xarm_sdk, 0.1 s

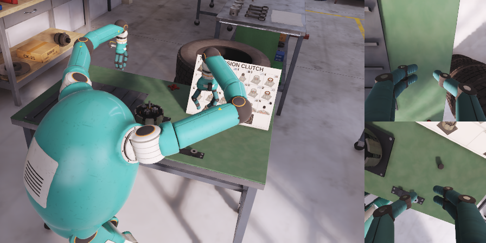R 501 -92 172, 1 1 -100, 85 -53 0, 32, tips 0 -25 145, 12 24 146, -12 24 147. L 548 593 75, 1 -1 -100, 89 46 0, 31, tips 0 25 146, 12 -23 146, -12 -23 146. Base. Camera -468 -886 945, 60 56 -57, 72 -68 8
right.set_servo_cartesian([501.3, -92.0, 171.6, 179.7, -0.5, 58.0])
right.set_gripper_position(213)
right.move_thumb(0.0, -24.9, 145.2)
right.move_index(11.5, 23.9, 146.5)
right.move_middle(-11.5, 23.9, 146.8)
left.set_servo_cartesian([548.1, 593.1, 74.5, 179.8, 0.5, 117.5])
left.set_gripper_position(207)
left.move_thumb(0.0, 24.8, 145.8)
left.move_index(11.5, -22.9, 146.3)
left.move_middle(-11.5, -23.0, 146.4)
base.move(0.0, 0.0, 0.0)

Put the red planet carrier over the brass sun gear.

right.set_servo_cartesian([501.4, -92.0, 171.5, 179.8, -0.5, 58.0])
right.set_gripper_position(215)
right.move_thumb(0.0, -25.6, 145.3)
right.move_index(11.5, 24.1, 146.4)
right.move_middle(-11.5, 23.4, 146.8)
left.set_servo_cartesian([548.2, 592.9, 74.6, 179.7, 0.5, 117.5])
left.set_gripper_position(206)
left.move_thumb(0.0, 24.5, 145.7)
left.move_index(11.5, -23.0, 146.3)
left.move_middle(-11.5, -22.8, 146.3)
base.move(0.4, -0.6, -0.1)
